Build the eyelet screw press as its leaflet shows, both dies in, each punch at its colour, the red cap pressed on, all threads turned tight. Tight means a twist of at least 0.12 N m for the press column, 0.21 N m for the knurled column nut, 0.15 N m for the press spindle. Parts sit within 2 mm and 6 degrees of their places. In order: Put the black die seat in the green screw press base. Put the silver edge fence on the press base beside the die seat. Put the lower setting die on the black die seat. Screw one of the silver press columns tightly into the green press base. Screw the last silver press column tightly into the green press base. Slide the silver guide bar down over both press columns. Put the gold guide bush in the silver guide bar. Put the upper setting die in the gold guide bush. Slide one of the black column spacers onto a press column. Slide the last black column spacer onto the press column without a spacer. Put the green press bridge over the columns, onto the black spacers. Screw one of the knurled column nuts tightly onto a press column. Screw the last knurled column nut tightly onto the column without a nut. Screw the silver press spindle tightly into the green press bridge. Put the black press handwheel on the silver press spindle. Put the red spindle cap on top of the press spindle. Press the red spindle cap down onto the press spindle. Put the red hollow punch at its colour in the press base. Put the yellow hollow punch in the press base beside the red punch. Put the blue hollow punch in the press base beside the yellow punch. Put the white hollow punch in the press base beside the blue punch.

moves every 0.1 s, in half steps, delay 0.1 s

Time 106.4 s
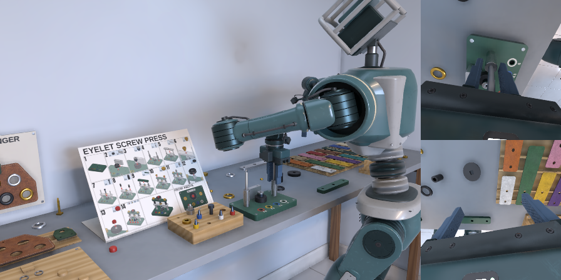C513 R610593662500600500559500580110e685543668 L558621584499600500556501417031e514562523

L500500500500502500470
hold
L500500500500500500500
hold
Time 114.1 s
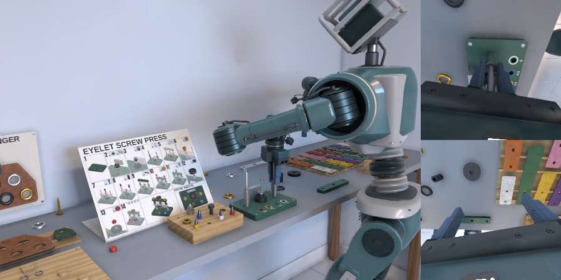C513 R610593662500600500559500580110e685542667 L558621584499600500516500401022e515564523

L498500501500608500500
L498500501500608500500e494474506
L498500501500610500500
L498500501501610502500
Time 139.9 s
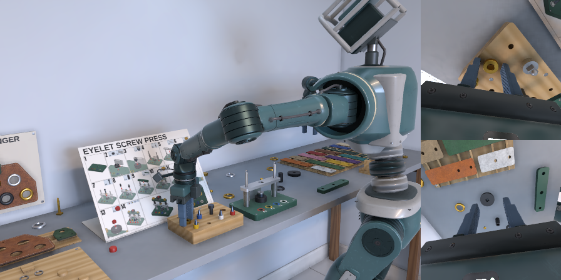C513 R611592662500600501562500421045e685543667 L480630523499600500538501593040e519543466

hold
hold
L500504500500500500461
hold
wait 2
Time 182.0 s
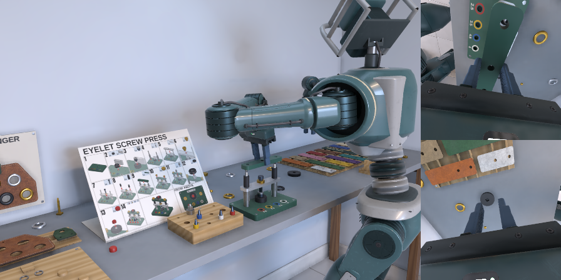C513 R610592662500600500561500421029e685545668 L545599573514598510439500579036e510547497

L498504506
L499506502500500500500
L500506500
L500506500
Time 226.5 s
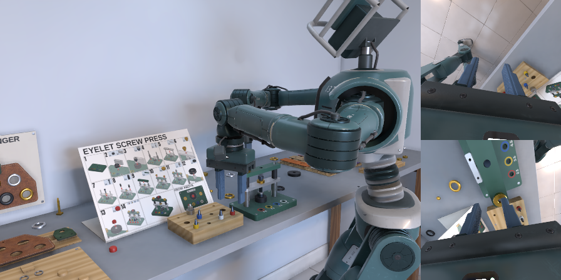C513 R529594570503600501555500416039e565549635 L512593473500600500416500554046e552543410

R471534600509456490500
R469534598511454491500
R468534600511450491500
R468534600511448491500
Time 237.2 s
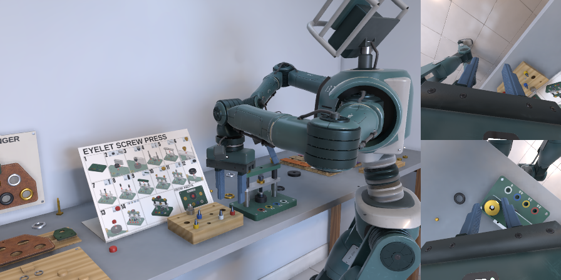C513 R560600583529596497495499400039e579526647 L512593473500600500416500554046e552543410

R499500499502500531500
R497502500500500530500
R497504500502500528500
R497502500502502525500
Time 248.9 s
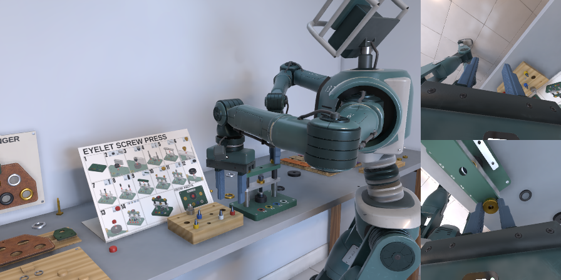C513 R560601583500600499496501600027e586527651 L512593473500600500416500554046e552543410

R500500500500610500500e500496500
R500500500500608500500
R499500501500610500500
R500500503500608500500e501494499
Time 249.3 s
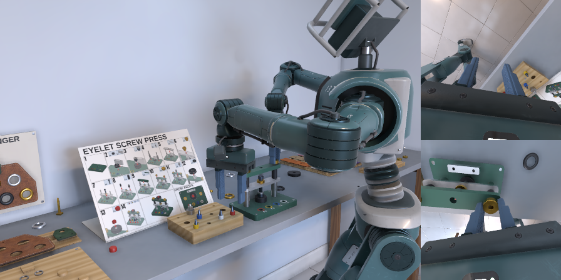C513 R560601583500600499571501570027e586527651 L512593473500600500416500554046e552543410

R500500503500608500500
R500500503500610500500
R500500503500610500500e500498497
R500500503500608500500
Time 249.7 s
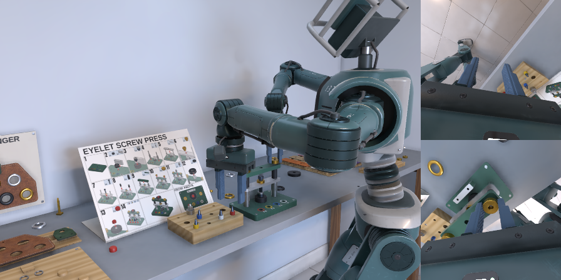C513 R560601583500600498599500486027e586526651 L512593473500600500416500554046e552543410

R501500501500610500500e500494497
R501500501501610499500
R503500503501610499500
R503500503500608500500e503496500
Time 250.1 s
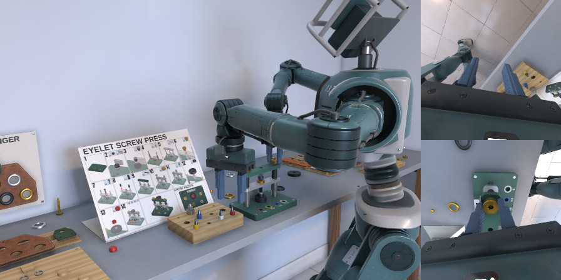C513 R559601583500600499565499424027e586525651 L512593473500600500416500554046e552543410

R503500503500610500500
R503500503501608499500
R501500501501608499500e497494497
R501500501501610499500
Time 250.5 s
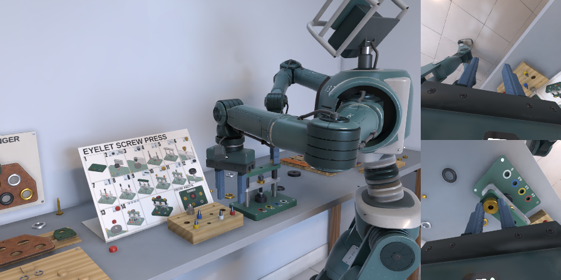C513 R559601583499600499489499401027e586524650 L512593473500600500416500554046e552543410

R503500500500610500500e500492497
R503500500500608500500
R503500500500608500500
R503500500500608500500e500496500
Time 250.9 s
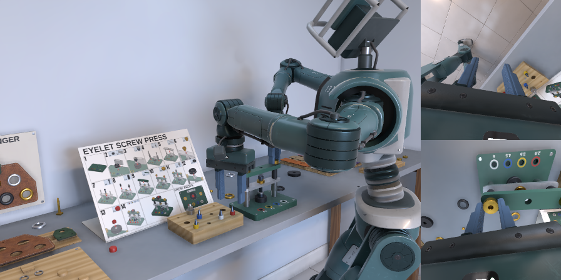C513 R560601583499600499414499450027e586524650 L512593473500600500416500554046e552543410

R503500500499610499500
R503500500499602499500e500494497
R500500500500562500500
R500500500500522500500
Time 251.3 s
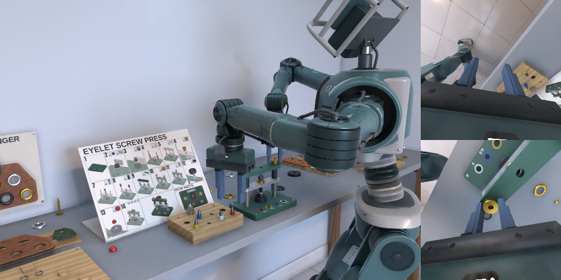C513 R560601583499600499400500505027e586522650 L512593473500600500416500554046e552542410

hold
hold
R501500499500454500510
R500500500500408500509
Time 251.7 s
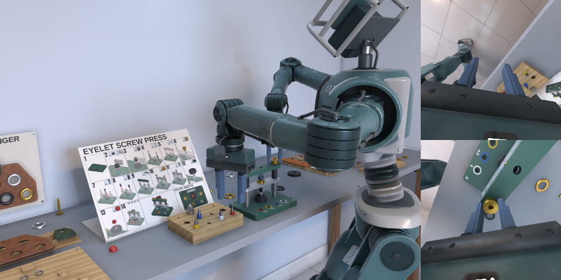C513 R560601583499600499400499493027e586523650 L512593473500600500416500554046e552543410

R500500500500394500500e500502500
R500500500500392500500
R500500500500390500500
R500500500500390500500
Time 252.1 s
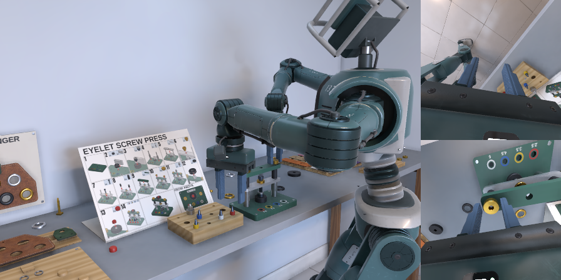C513 R560601583500600499437499423036e586524650 L512593473500600500416500554046e552542410

R500500500500392500500e500500500
R500500500500392500500
R500500500500392500500
R500500500500392500500e500500500
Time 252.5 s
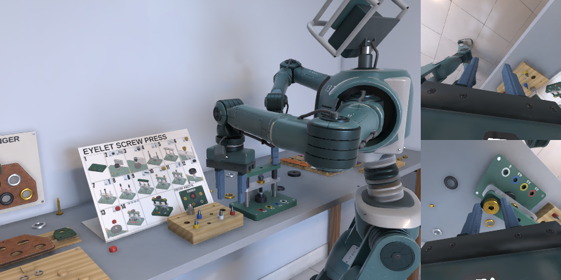C513 R560601583500600499513499401036e586525651 L512593473500600500416500554046e552543410

R500500500500390500500
R500500500500392500500
R500500500500390500500
R500500500500392500500e500500500
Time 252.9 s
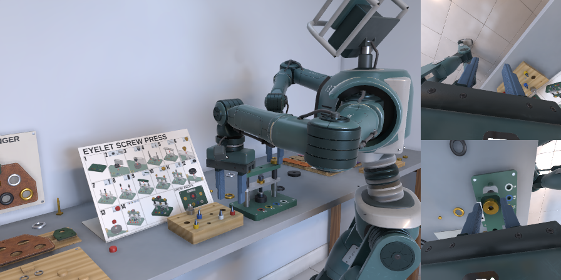C513 R560601583500600499582500442036e586526651 L512593473500600500416500554046e552543410

R500500500500390500500
R500500500500390500500
R501500501500392500500e501498499
R500500500500392500500
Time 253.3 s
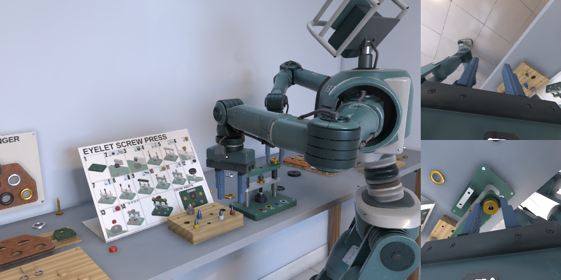C513 R560601583499600499595501531036e586526651 L512593473500600500416500554046e552543410

R500500500500392500500
R500500500500392500500
R500500500500392500500e500500500
R500500500500392500500
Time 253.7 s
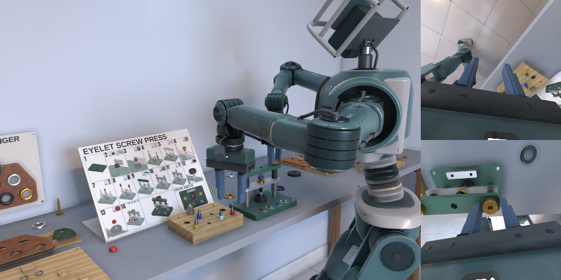C513 R560601583499600499551501586036e586526651 L512593473500600500416500554046e552543410

R500500500501392499500
R500500500501390499500e497504500
R500500500500390500500
R500500500500390500500e500498500
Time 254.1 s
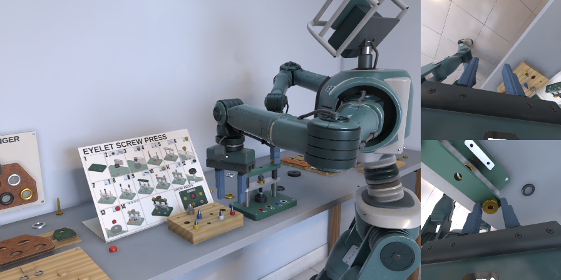C513 R560601583500600499472501596036e586527651 L512593473500600500416500554046e552543410

R500500500500392500500
R500500500500398500500
R500500500500436500500
R500500500500478500500
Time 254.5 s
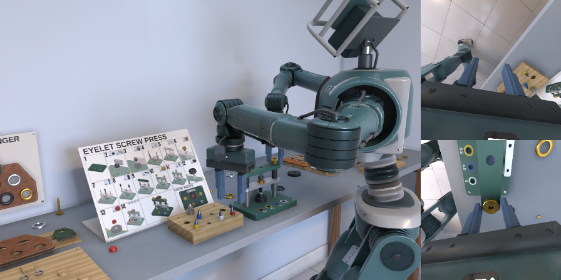C513 R560601583500600499417500556036e586528651 L512593473500600500416500554046e552543410

hold
hold
R500500500500500500464
hold
hold
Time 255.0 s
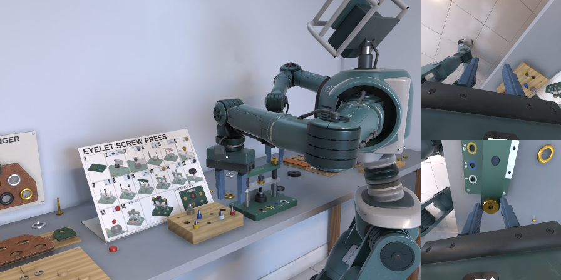C513 R560601583500600499417500555028e586528651 L512593473500600500416500554046e552543410

hold
R500500500500526500500e500494497
R500500500500568500500
R500500500500598500500
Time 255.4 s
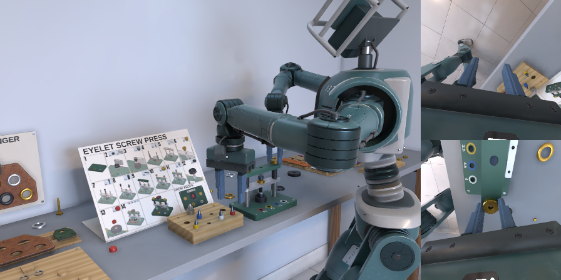C513 R560601583500600499426500567027e586527651 L512593473500600500416500554046e552543410

R500500500500608500500e499496499
R500500500500608500500
R500500500500608500500
R500500500500608500500e500494497
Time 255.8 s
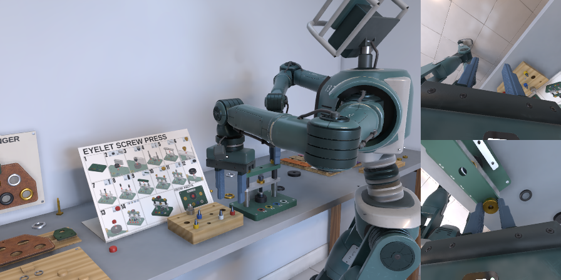C513 R560601583500600499497501600027e586527651 L512593473500600500416500554046e552542410

R500500500500608500500
R499500501500608500500
R500500503500610500500e500498497
R500500503500610500500
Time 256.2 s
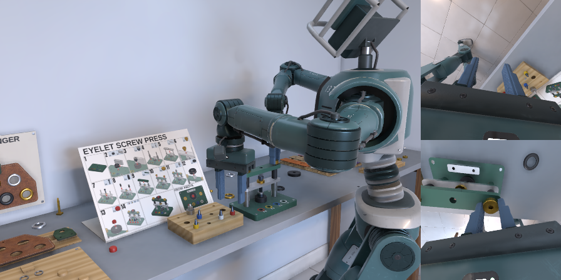C513 R560601583500600499571501571027e586526651 L512593473500600500416500554046e552543410

R500500503500610500500
R500500503500610500500e500498497
R500500503500608500500
R500500503501610499500e498492496
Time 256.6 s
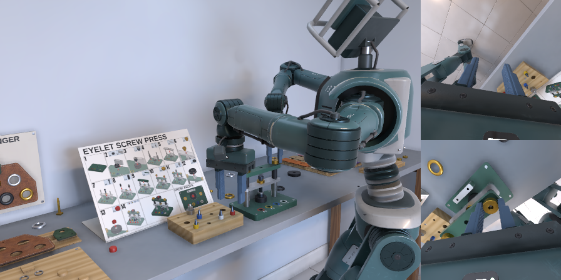C513 R560601583500600498600500496027e586526651 L512593473500600500416500554046e552543410

R501500501501610499500
R503500503500608500500
R503500503500608500500
R503500503501608499500e497494495
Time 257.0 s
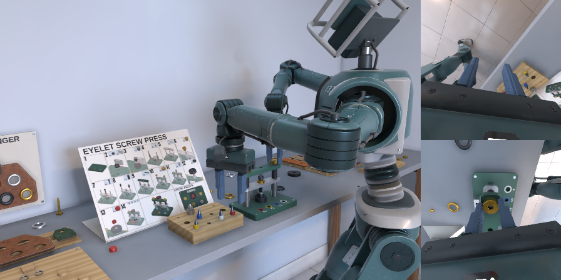C513 R559601583499600498557499418027e586526651 L512593473500600500416500554046e552543410

R503502503501610499500
R503502503501610499500
R503502503501610499500e499494499
R501502501500610500500
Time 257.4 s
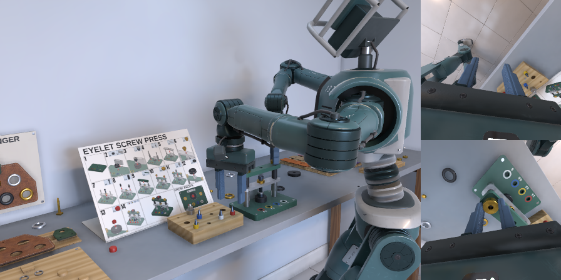C513 R559601583499600499488499401027e586525650 L512593473500600500416500554046e552543410

R503502500500608500500
R503502500500608500500e499498499
R503502500499610499500
R503502500499608499500e501494499
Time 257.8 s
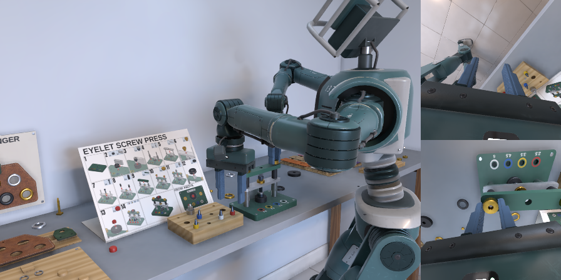C513 R560601583499600499414499449027e586524650 L512593473500600500416500554046e552543410

R503502500500608500500
R503502500500584500500
R500500500500542500500
hold
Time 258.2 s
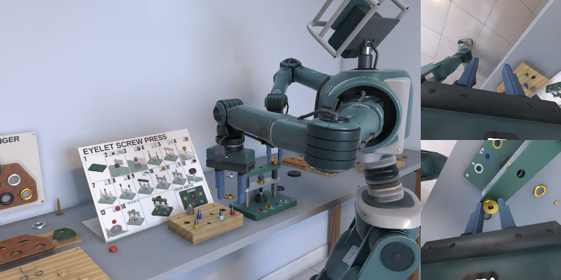C513 R560601583500600499400500504027e586523650 L512593473500600500416500554046e552543410

hold
R500500500500454500510
R500500500500408500509e500500500
R500500500500392500500
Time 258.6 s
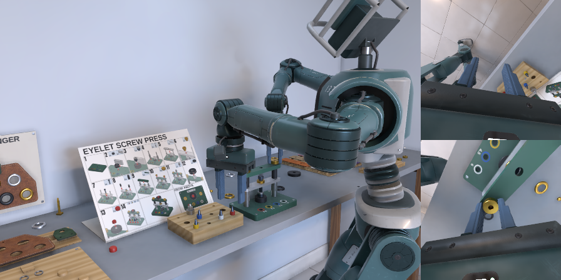C513 R560601583500600499401499483034e586524650 L512593473500600500416500554046e552543410

R500500500500392500500
R500502500500392500500e500500500
R500500500500390500500
R500500500500390500500
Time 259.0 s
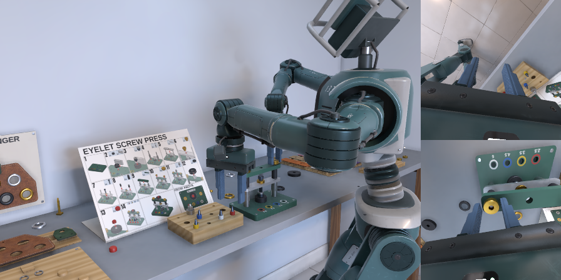C513 R560602583500600499454499411036e586524650 L512593473500600500416500554046e552543410

R500500500500390500500
R500500500500392500500e500500500
R500500500500392500500
R500500500500392500500
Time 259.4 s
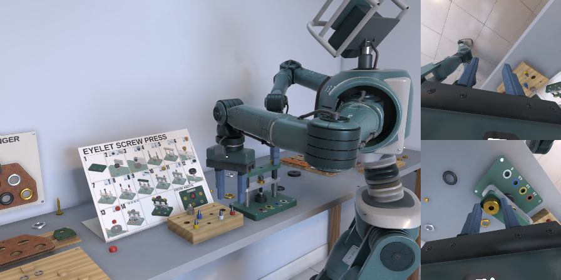C513 R560602583500600499524499403036e586525651 L512593473500600500416500554046e552543410

R500500500500390500500e500500500
R500500500500390500500
R501500499500392500500
R500500500500392500500
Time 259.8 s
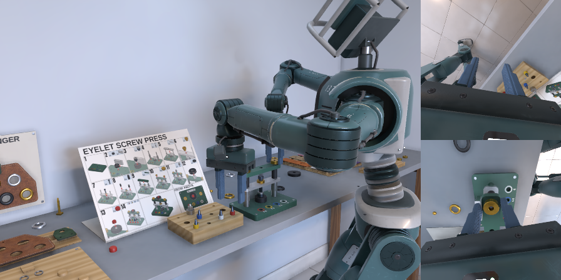C513 R560602583500600499588500452036e586526651 L512593473500600500416500554046e552543410

R500500500500392500500e501498501
R500500500500390500500
R500500500500390500500
R500500500500392500500e500502500
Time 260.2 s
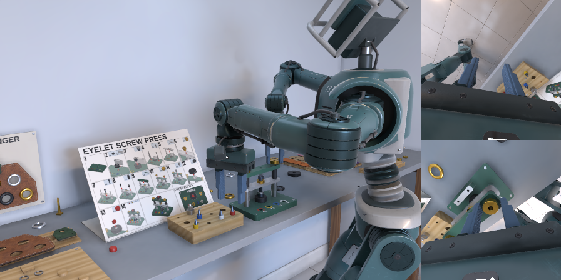C513 R560602583499600499595501532036e586526651 L512593473500600500416500554046e552543410

R500500500500392500500
R500500500501392499500
R500500500501392499500e499500501
R500500500500392500500
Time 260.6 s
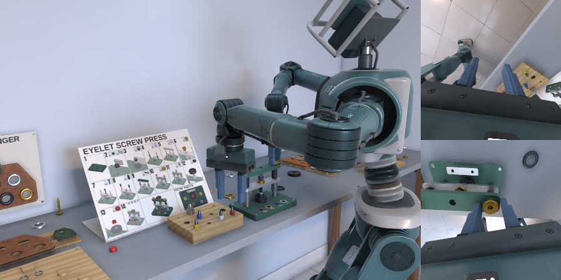C513 R560602583500600499541501591036e585527651 L512593473500600500416500554046e552543410

R500500500500392500500
R500500500500390500500e500498500
R500500500500390500500
R500500500500392500500
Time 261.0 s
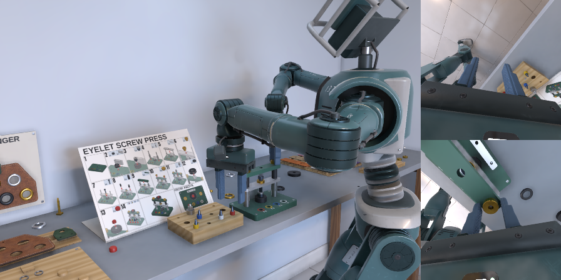C513 R560602583500600499452501588036e586527651 L512593473500600500416500554046e552543410

R500500500500400500500
R500500500500436500500e500498500
hold
R500500500
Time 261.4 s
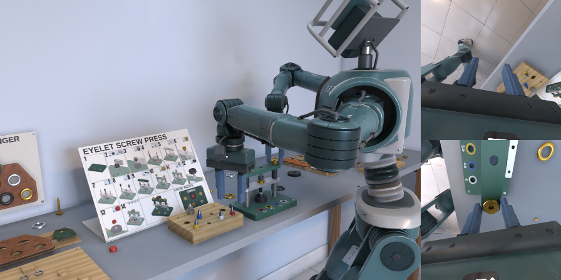C513 R560601583500600499417500555036e586527651 L512593473500600500416500554046e552543410

hold
R500500500500500500464
hold
hold
hold
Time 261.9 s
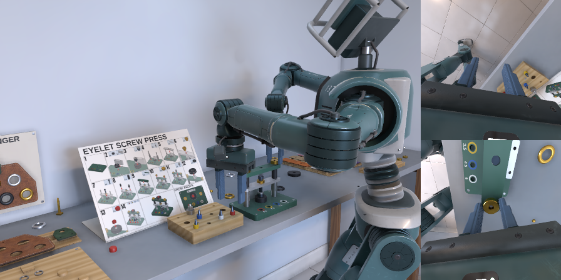C513 R560602583500600499416500555027e586527651 L512593473500600500416500554046e552543410

R500500500500508500500
R500500500500546500500
R500500500500586500500
R500500500500606500500e500498500
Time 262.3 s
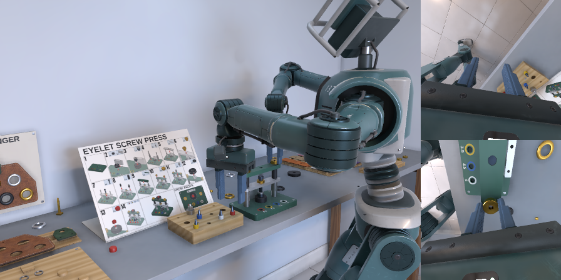C513 R560602583500600499432500573027e586528651 L512593473500600500416500554046e552543410

R500500500500610500500
R500500500500608500500e498494496
R500500500500608500500
R500500500500608500500
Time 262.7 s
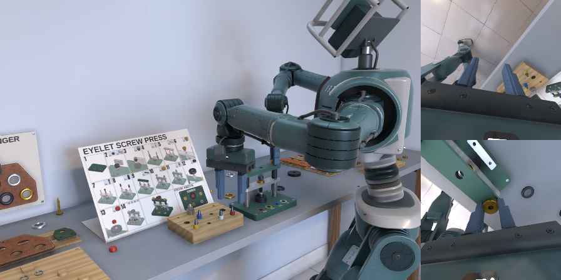C513 R560602583500600499506501600027e585527651 L512593473500600500416500554046e552543410

R500500500500610500500e500496500
R500500503500608500500
R500500503500608500500
R500500503500610500500e501496499
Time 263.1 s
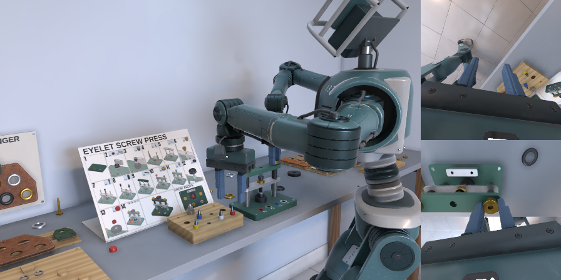C513 R560602583500600499584501555027e586527651 L512593473500600500416500554046e552543410

R500500503500610500500
R500500503501610501500
R500500503501610501500e498496496
R501500501500608500500
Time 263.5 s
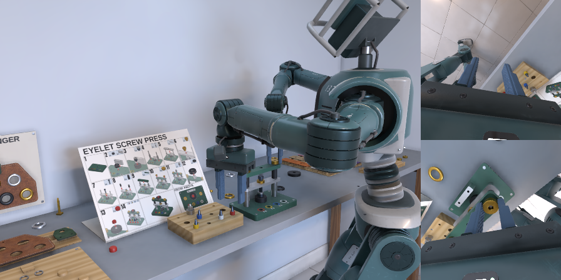C513 R560602583500600499597500476027e585526651 L512593473500600500416500554046e552543410

R501500501500608500500
R503500503500608500500e501494499
R503500503500608500500
R503500503501608499500
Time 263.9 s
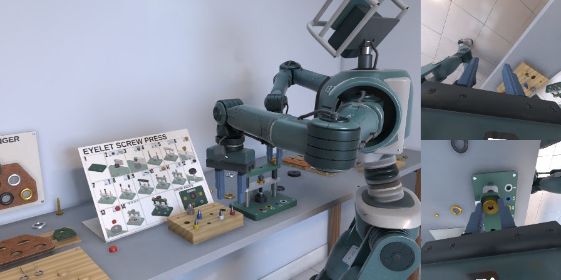C513 R559602583499600498557499418027e586525651 L512593473500600500416500554046e552543410

R503500503501608499500e499496499
R501500501501610499500
R501500501500608500500
R501500501500610500500e500496497
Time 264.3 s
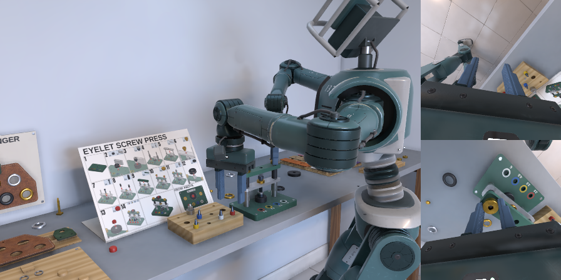C513 R559602583500600499479499402027e586525651 L512593473500600500416500554046e552543410

R503500500500610500500
R503500500500610500500
R503500500500608500500e500494500
R503500500499608499500
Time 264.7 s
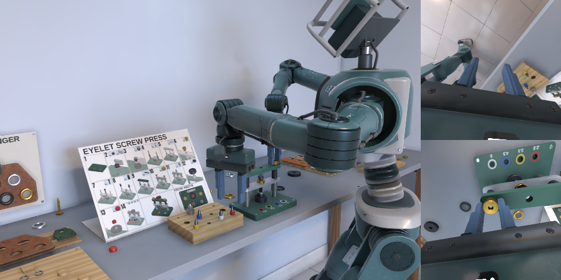C513 R560602583499600499409499458027e585524650 L512593473500600500416500554046e552543410

R503500500499600499500
R500500500500564500500
R500500500500522500500
hold
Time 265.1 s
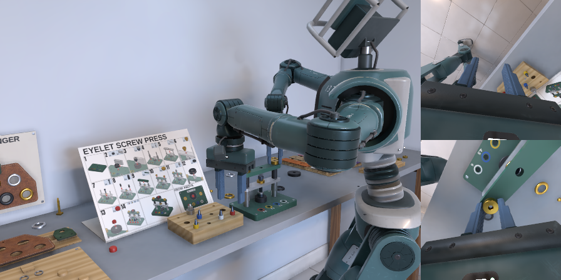C513 R560602583500600499400500505027e585524650 L512593473500600500416500554046e552543410

hold
R500500500500456500510e500494497
R500500500500412500509
R500500500500398500500
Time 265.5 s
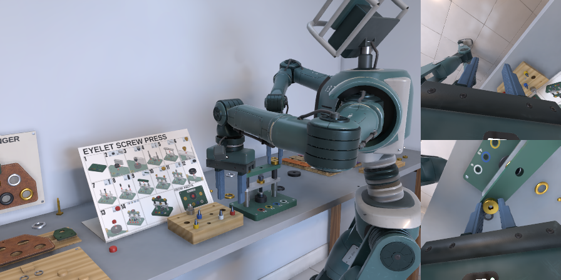C513 R560602583500600499401500483036e585524650 L512593473500600500416500554046e552543410

R500500500500398500500e500500500
R500500500500396500500
R500500500500396500500
R500500500500396500500
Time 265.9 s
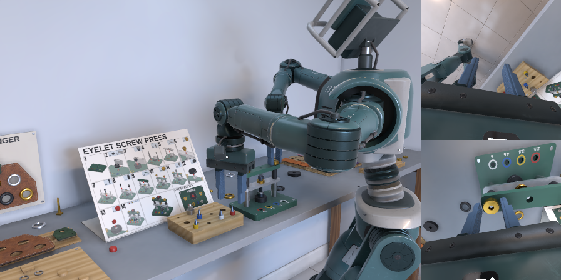C513 R560602583500600499450499414036e586525650 L512593473500600500416500554046e552543410

R500500500500394500500e500498500
R500500500500396500500
R500500500500396500500
R500500500500396500500
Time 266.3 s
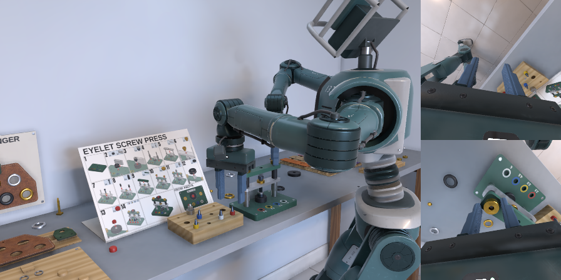C513 R560602583500600499516499401036e585525651 L512593473500600500416500554046e552543410

R500500500500396500500e500498500
R500500500500396500500
R500500500500396500500
R500500500500396500500e500500500
